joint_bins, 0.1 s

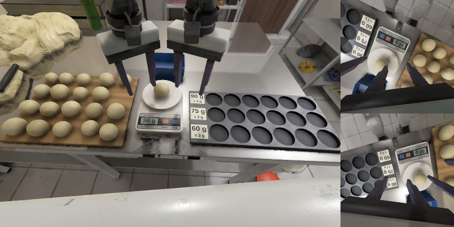R joints 124 22 -118 97 -59 75 -87, 444 -86 114, -1 0 -100, 49 87 -1, 67. L joints 118 19 -112 92 -64 77 -90, 462 64 107, 1 -1 -100, -43 90 -1, 68. Torso joints 282. Base. Head -4 56. Camera 141 -5 419, 56 -4 -83, -7 -100 0

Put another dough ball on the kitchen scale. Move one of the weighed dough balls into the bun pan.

125 116 129 113 131 130 126 134 131 141 125 141 125 127 131 135 128 128 128 128 128 128
